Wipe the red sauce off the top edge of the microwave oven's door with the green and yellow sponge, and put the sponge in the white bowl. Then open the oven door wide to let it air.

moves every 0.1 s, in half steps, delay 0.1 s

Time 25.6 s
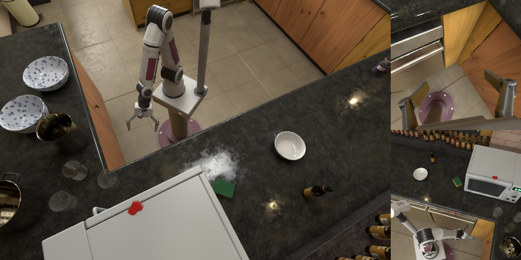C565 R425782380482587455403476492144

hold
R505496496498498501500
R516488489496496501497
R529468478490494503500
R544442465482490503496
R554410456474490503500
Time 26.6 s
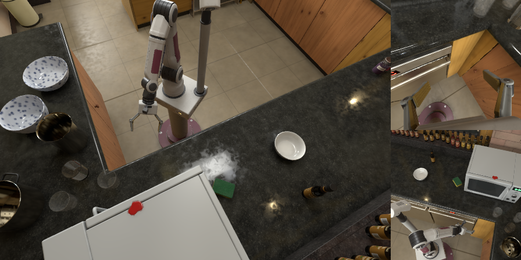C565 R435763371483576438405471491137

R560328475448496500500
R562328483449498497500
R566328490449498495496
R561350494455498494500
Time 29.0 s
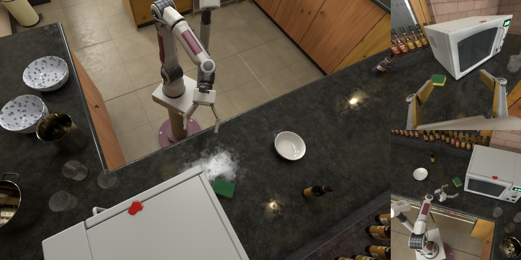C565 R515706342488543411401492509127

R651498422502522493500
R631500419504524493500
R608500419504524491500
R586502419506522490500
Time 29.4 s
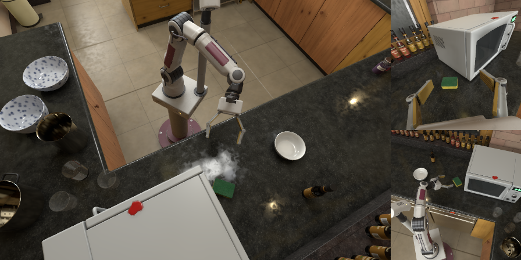C565 R537706331479545413402495521127

R562502423505520488500
R540502435506514490500
R522502451504510493500
hold
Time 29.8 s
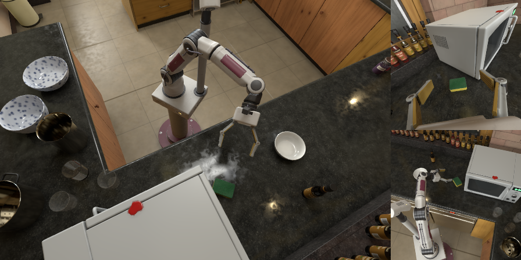C565 R547706319472549418405499531127

R504500484499502498500
hold
hold
hold
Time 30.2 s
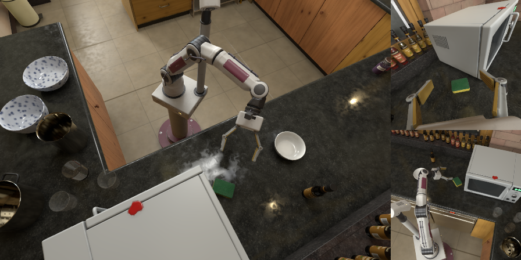C565 R548706317472550418406500533127

R499512496498500501503
R497526488498500501505
R493556475496500501500
R490586463494500502507
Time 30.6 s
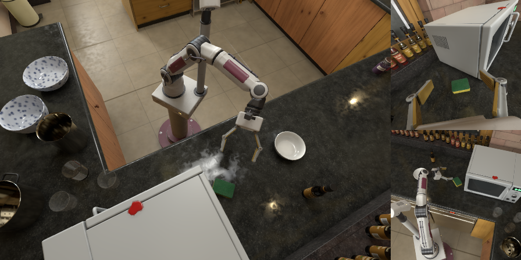C565 R548708316471549418406500533127

R484618450492500502500
R482638443490500503500
R482642441491500505500
R483632447
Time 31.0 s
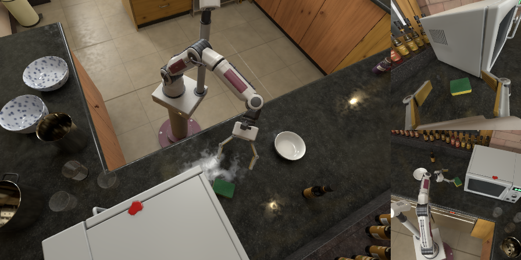C565 R545724309471546416406500533134

R486606456494498502500
R490576470496498501500
R493546481
hold
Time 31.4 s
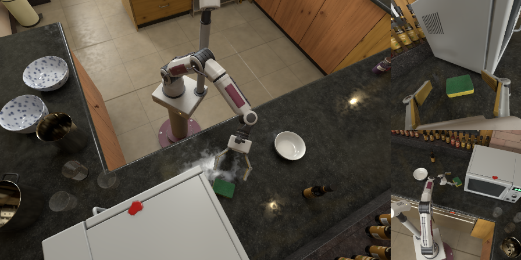C565 R543740302470543415405500533134

hold
hold
hold
hold
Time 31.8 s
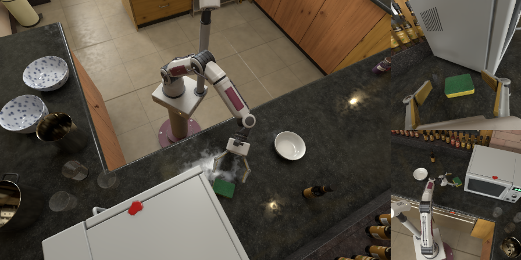C565 R543742301471543414405500532134

R498506494498500501500
R496514485
R492528469496500501500
R488540456496500501500
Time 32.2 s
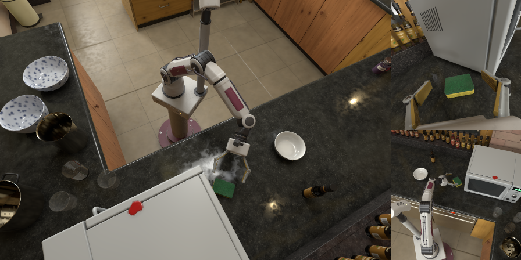C565 R543743300471542414405500532134

R486550450494500502500
R487558454
R489558466
R495558481
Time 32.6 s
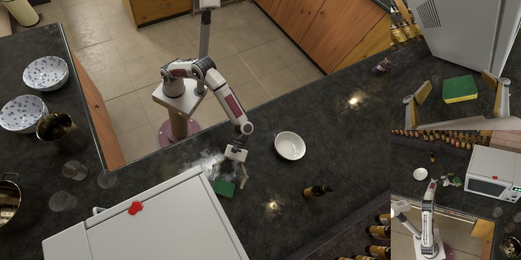C565 R541750294470540413405500533134

R497556490
R499554496
R499544498
R500534500
